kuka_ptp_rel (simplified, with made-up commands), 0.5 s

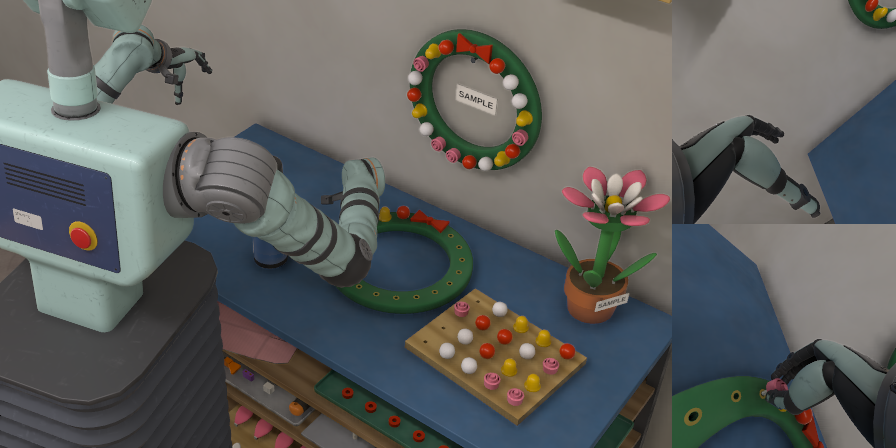R joints 31 25 -21 70 40 -50 12, 595 -232 745, 15 -6 -99, 93 34 12, 12, tips 13 24 104, 20 47 105, 5 51 105. L joints 36 17 -12 108 41 -97 47, 570 146 971, 25 -5 -97, -95 16 -26, 81, tips 13 10 103, 18 -89 104, 3 -90 105. Torso joints 272. Base. Camera -930 -814 2021, 72 31 -63, 39 -92 0

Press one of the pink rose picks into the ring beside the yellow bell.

R: PTP_REL {A1 -0.16, A2 -0.17, A3 -0.16, A4 -0.55, A5 -0.30, A6 0.80, A7 -0.33}
R: GRIP(0.3)
R: SET_thumb({thumb_x 0.3, thumb_y 2.9, thumb_z -1.1})
R: SET_index({index_x -0.7, index_y -2.6, index_z -0.5})
R: SET_middle({middle_x -0.4, middle_y -2.8, middle_z -0.7})
